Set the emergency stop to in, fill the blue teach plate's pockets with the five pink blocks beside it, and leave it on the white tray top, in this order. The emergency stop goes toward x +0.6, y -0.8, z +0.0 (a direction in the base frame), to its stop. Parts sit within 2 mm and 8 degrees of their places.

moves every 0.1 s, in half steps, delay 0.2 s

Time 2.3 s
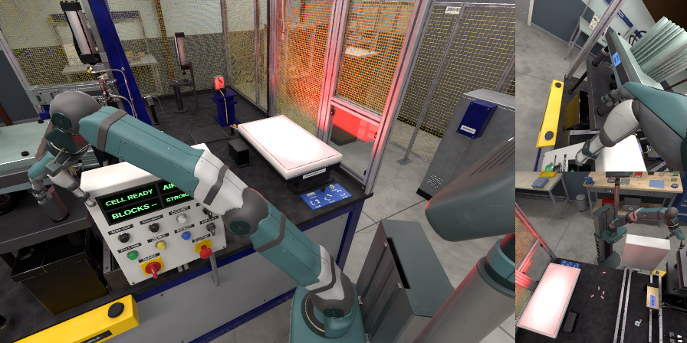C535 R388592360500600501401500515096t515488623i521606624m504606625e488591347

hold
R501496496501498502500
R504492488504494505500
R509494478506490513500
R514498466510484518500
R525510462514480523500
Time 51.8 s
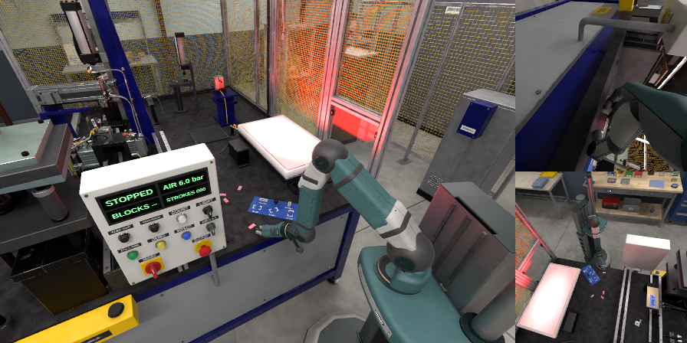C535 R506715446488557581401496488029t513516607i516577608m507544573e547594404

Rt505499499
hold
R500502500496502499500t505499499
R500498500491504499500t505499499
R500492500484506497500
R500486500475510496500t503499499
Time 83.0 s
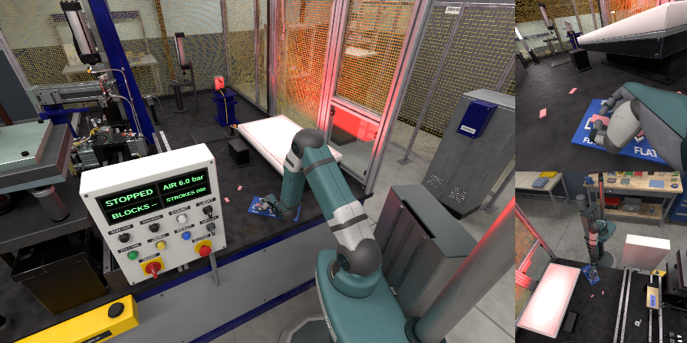C535 R497710477426562527536502593004t518532607i518559608m507544567e535593419

R491506503496496495500
R491506503496496493500
R491506505496496493500
R493508504496496495500
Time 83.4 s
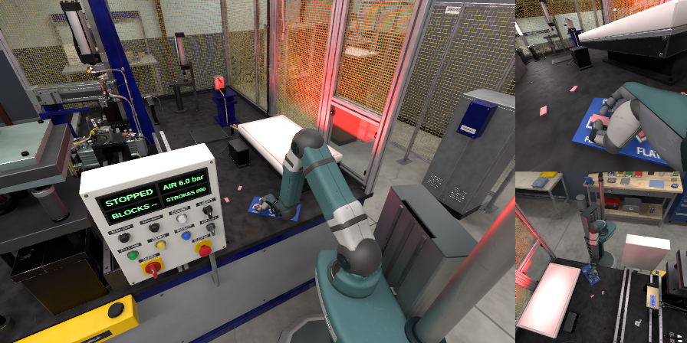C535 R496711478428564525535503594004t518532607i518559608m507544567e535593419

R494512502
R498512501
R500512500
hold
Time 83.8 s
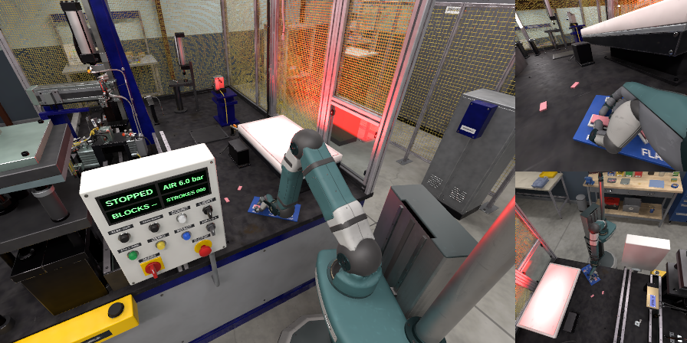C535 R494713478429567522533503594004t518532607i518559608m507544567e534594419

hold
Ri500498499
Rt500501500i500499500
Rt500499500i500501500
Rt500496501i500503500
Rt499494501i499506500
Ri499505500
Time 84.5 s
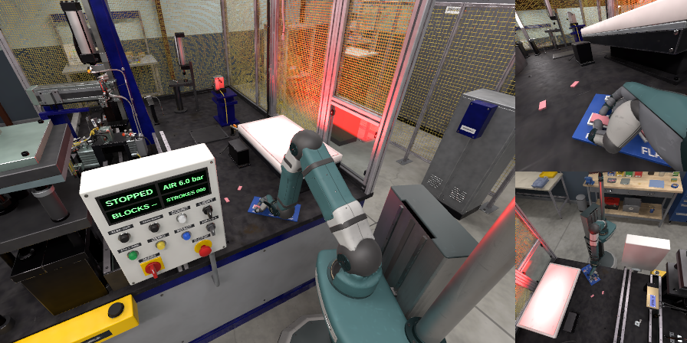C535 R494714478429567522533503594005t519532607i518559608m506544567e534594420

Rt499499499
Rt500501499i499503501
Ri499503501
hold
Ri499504502
R497504499498500501500
Ri499504502m500501501
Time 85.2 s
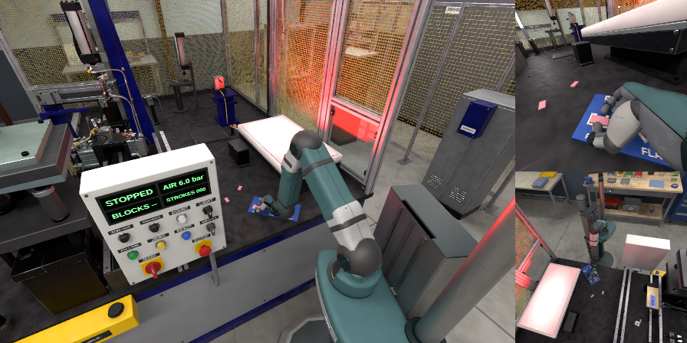C535 R495714478430567522533503594011t518528607i518563607m506544567e534595420

Rt499495500i498511502m500501503
R492496503499498498500t498490501i498519501m500501505
R485488505500494494500t497491500i497521500m500502506
R473486509502486487500m500500506
R463486510502482480500t499498499i499506499m500499503
R458488514503478478500t501499499i501495500
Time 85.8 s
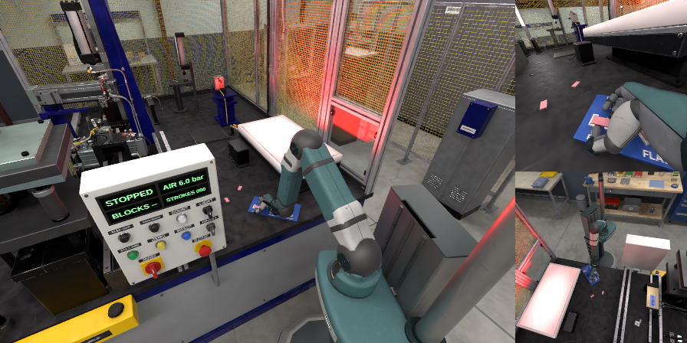C535 R493712479431569521531502595027t516520607i516578608m506545571e534593419

R456492515506476475500t501499500i501493501
R456496515507474477500i501494500
R456498515507476477500i500497500
R456498513507474477500
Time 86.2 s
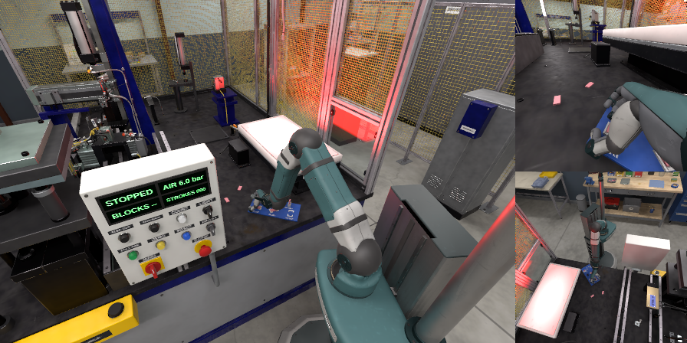C535 R486711481440579513515495599029t516518606i516580607m506544575e532591416

R456496513507474477500
R458494514505476477500
R458494514502476476500
R460494514502474476500
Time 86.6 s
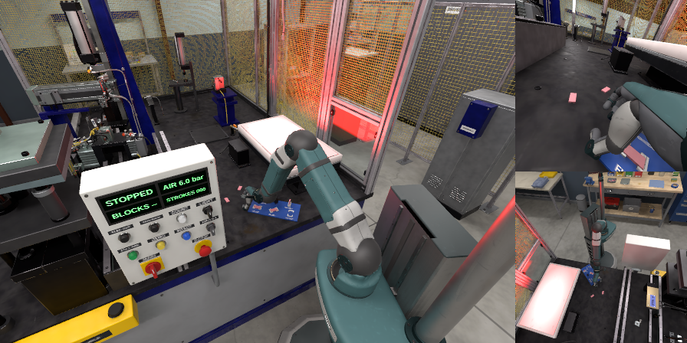C535 R477711484453588507495489599028t516517607i516577607m506544574e529592415

R460494514501474477500
R461496511498476475500
R464496512498476475500
R464496512499476477500
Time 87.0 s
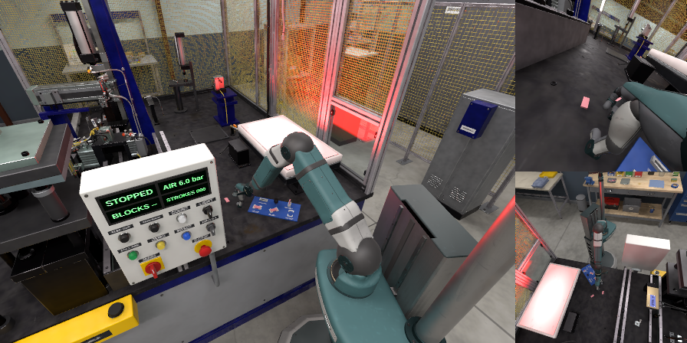C535 R469710487469595501475490596028t516517607i516577607m506544574e526594415

R467498509499478479500
R475500508499482485500
R485502505499488490500
R492502503
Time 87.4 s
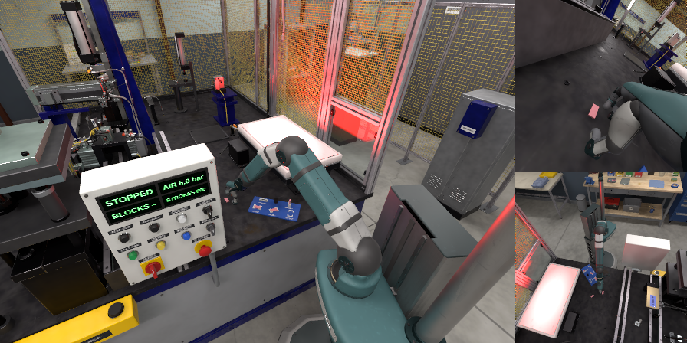C535 R462709489486599496457498590028t516517607i516577607m506544574e522598415

hold
hold
hold
R496504506499504503500
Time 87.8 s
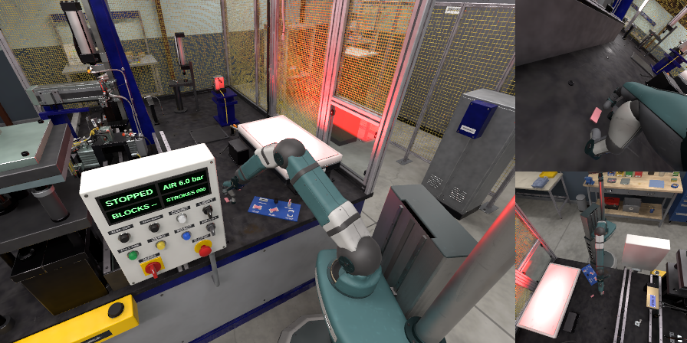C535 R460710490491599495452500588028t516517607i516577607m506544574e521599416

R492508513497508505500
R487516519496512508500
R486518522497514510500
R491522516
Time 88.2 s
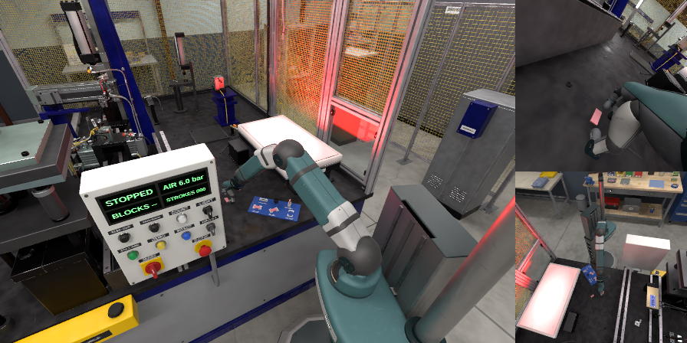C535 R459711492488599494455500590028t516517607i516577607m506544574e521601417

R496522508499504503500
R500516500
hold
hold
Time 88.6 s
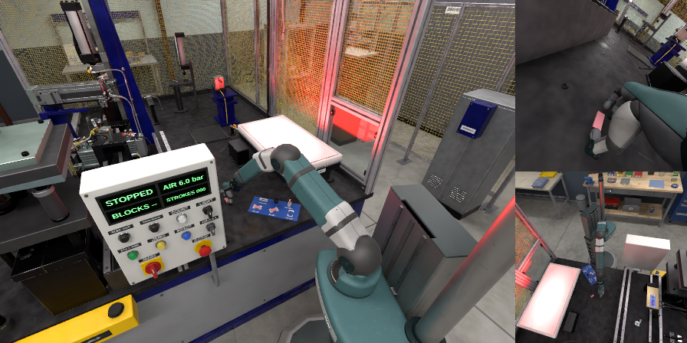C535 R457716494484598492461501592028t516517607i516577607m506544574e519606419

hold
Rt501505500i501495500
hold
Ri501495500
Rt500503500i500495500
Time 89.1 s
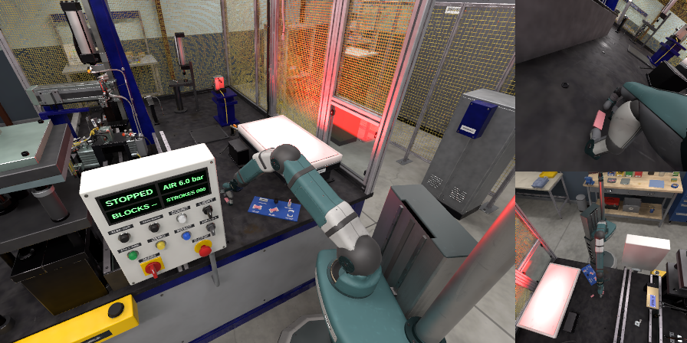C535 R457716494484598493461501592027t516518607i516576607m506544574e519606420

Ri500495500
Ri500495501
Rt500496500i501495500
Rt500500499i500499499m500500499
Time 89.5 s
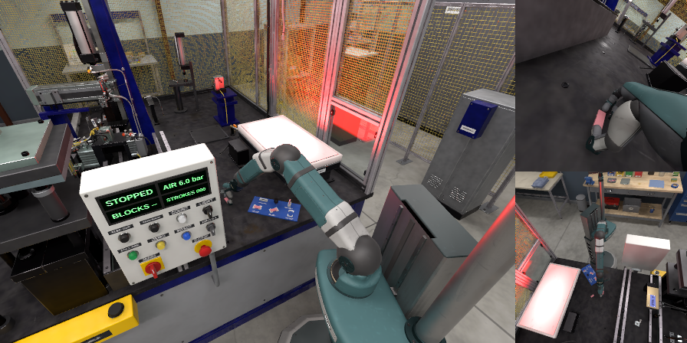C535 R457716494484598493461501592019t517523607i517569607m506544574e519606420

Rm500500497
Rt500504499i500500499
Ri500499500m500500497
Rm500500498
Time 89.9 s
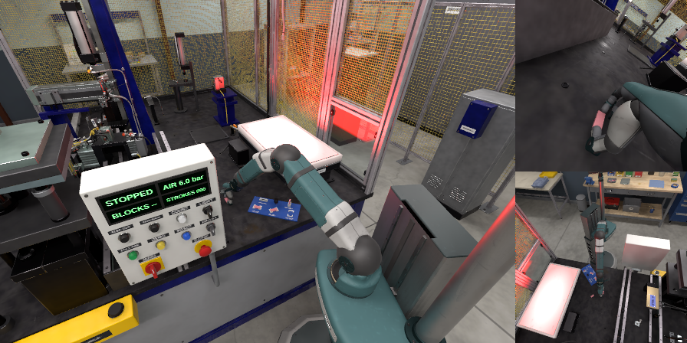C535 R457716494484598493461501592019t517522606i517567607m506544573e519606420

Rt500501500m500500498
R500500500501504502500
R500500500500508506500
R501502502498514511500
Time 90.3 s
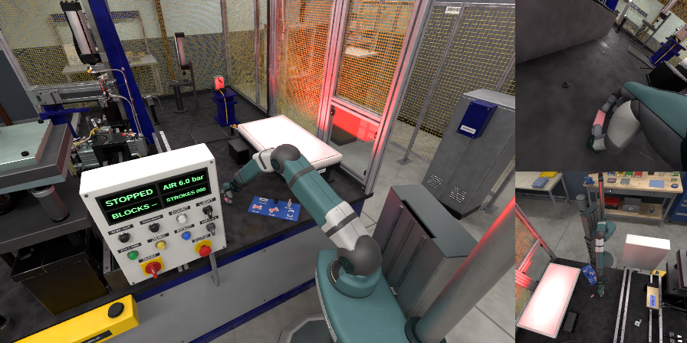C535 R457716494484598493461501592017t517524606i517568608m506544570e519606420

R503502501497518516500
R502502499496522518500
R502502499494524521500
R503502501494522521500
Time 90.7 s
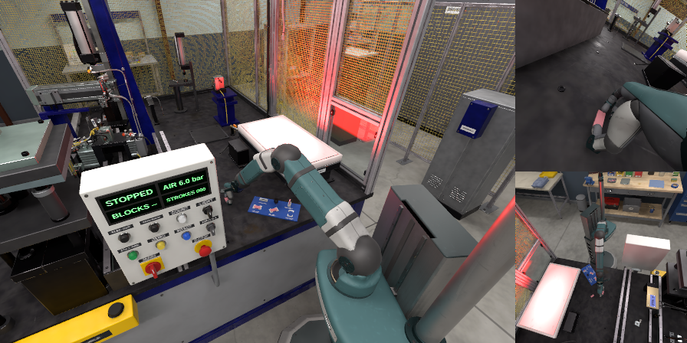C535 R457716494476597493469499595017t517524606i517568608m506544570e519606420

R503502501496520518500
R502502499496514514500
R500502500497510510500
R500500500
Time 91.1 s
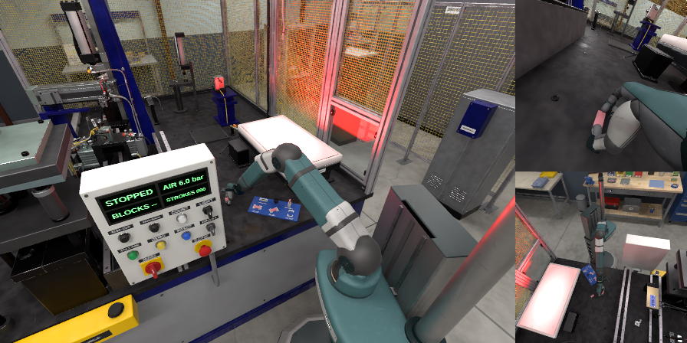C535 R456716494461592495486500599017t517524606i517568608m506544570e520605420

hold
hold
R502496499
R506490498
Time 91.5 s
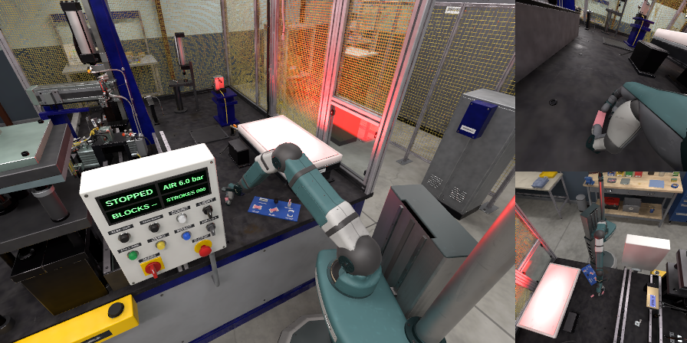C535 R456716494457590495490500599017t517524606i517568608m506544570e520605420

R518486496501504502500
R534484488501506504500
R557482476501508504500
R576482464501510504500
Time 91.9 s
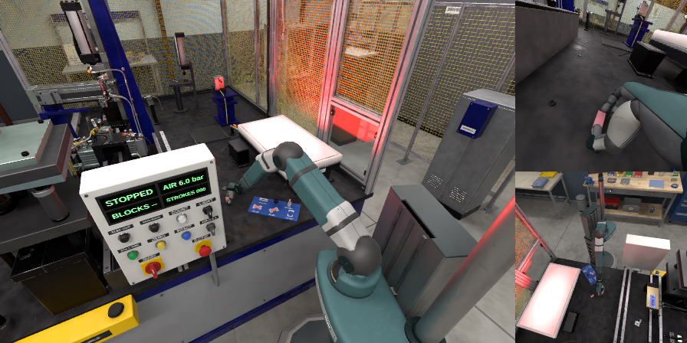C535 R458714494457590496491500600017t517524606i517568608m506544570e521603419

R590484453501512504500
R593486445501512504500
R595488443501512504500
R593490439501512504500
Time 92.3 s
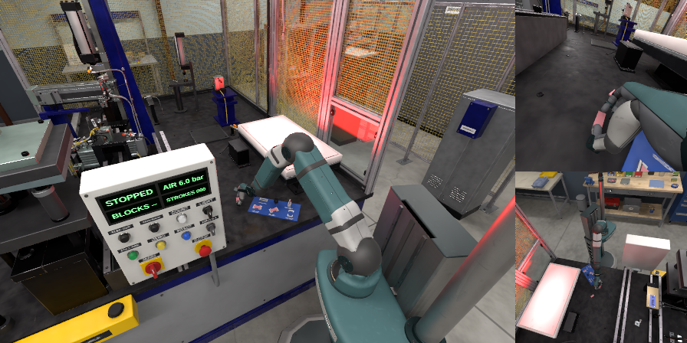C535 R473710487454589501498498600017t517524606i517568608m506544570e528593416

R593494439501514504500
R593496439499514503500
R596496442498514501500
R598498448497516499500
